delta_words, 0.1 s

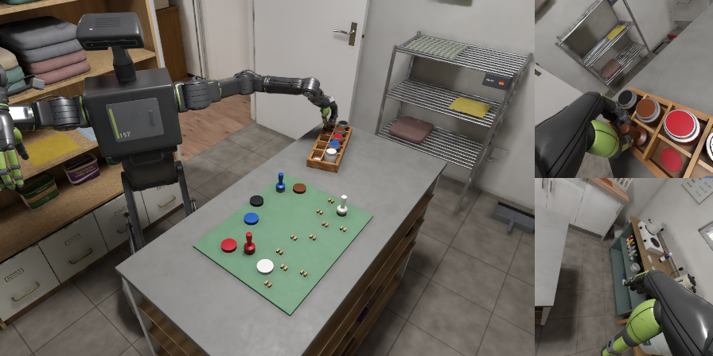R -594 527 703, 0 100 0, 34 0 -94, 96, tips 15 -12 123, 21 106 124, 4 106 125, -13 107 122, -28 104 102. L 271 817 1428, 3 100 -2, -78 1 -63, 9, tips 15 -37 124, 24 -63 125, 6 -59 125, -10 -43 56, -22 -42 51. Base. Camera 908, 0 62 78, 100 0 0

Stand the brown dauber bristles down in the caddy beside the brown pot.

R right 0 tipaway 0 L down 6 close 9t502489497i498507498m500504498r500500500l500500500 B500500500
